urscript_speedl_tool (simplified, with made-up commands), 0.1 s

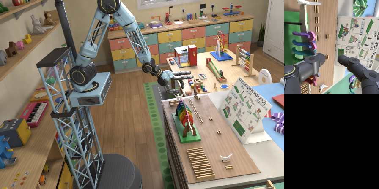R 159 778 1428, 68 73 5, 73 -68 5, 25, tips 0 -25 176, 30 124 157, 0 23 178, -30 123 159. Camera 1071, -6 48 87, 99 12 0

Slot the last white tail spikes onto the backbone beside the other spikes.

speedl(in_tool([-0.231, 0.003, 0.077, 0.00, 0.00, 0.00]), a=5)
rq_move(213)
set_thumb([0.000, 0.000, 0.000])
set_index([0.000, 0.000, 0.000])
set_middle([0.000, 0.000, 0.000])
set_ring([0.000, 0.000, 0.000])
